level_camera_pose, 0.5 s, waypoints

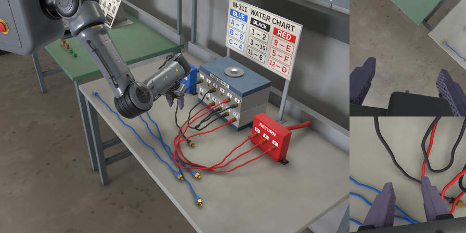R -1 858 1249, 12 96 27, 91 0 -42, 40. L -655 332 1771, 0 100 0, 90 0 -44, 94. Base. Camera 1771, -1 59 80, 100 1 0
R500714562512596527591500458040 L336583693500600500590500456094 B500500500

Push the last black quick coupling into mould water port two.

R498727567496598521598500519040
